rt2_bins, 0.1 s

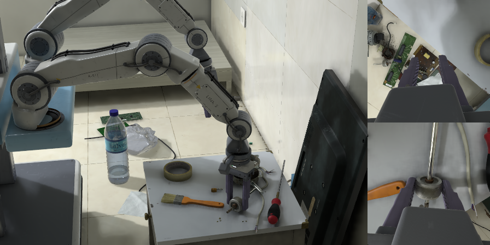R 806 -295 25, 0 0 -100, 71 -71 0, 40. L 792 42 154, 17 -17 -97, -71 -71 0, 31. Camera 475 -1714 996, 11 89 -44, 99 -14 -2

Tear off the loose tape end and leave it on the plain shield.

0 128 128 128 128 128 128 91 128 128 128 128 128 128 157
